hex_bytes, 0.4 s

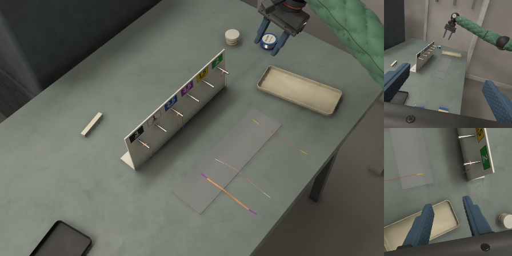R 141 811 827, -36 92 -12, -74 -21 64, 45. L -318 623 29, 50 14 86, 86 5 -51, 110. Camera 1811, -5 82 58, 100 6 0

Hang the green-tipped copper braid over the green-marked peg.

done
